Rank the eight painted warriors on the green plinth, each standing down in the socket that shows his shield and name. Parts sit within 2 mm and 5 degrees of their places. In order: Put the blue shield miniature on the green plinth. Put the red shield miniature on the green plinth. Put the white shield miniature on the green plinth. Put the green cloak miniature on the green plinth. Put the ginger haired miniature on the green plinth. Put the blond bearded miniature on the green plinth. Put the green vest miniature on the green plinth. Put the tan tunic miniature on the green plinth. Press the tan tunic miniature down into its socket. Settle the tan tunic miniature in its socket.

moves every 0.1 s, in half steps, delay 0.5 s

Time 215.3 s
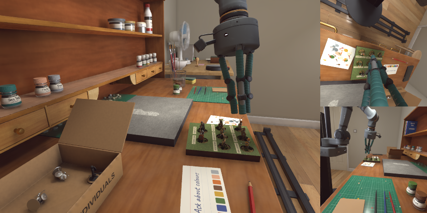C519 R546536360508595471573475436018e585432361

R502528491
R501518496
R500510498
hold
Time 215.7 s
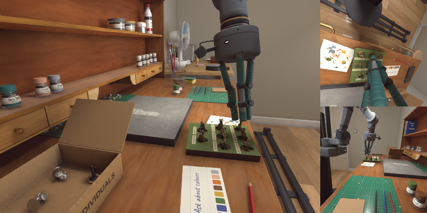C519 R546541358507595471572475435018e582433361

hold
hold
R502500500
R502500500500500500490
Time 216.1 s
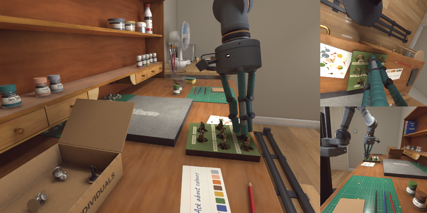C519 R547547356507595471572475435018e579434361

R500500500
hold
hold
hold
hold
